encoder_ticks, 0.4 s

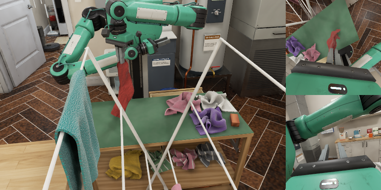R joints 59 26 -84 130 -132 -1 -165, 309 154 1130, -17 96 21, 98 18 0, 30. L joints 100 3 -81 76 -83 102 34, 584 -97 1148, -1 0 -100, -66 -75 1, 3. Torso joints 651. Base. Camera 1498 -81 1531, -85 7 -53, 10 99 -4
2719,2344,1095,3531,548,2041,169,30,3182,2078,1130,2910,1106,3203,2431,3,651,0,0,2048

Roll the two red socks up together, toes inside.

2718,2344,1096,3532,548,2042,169,30,3250,2135,1110,2967,1186,3198,2365,3,650,0,0,2048
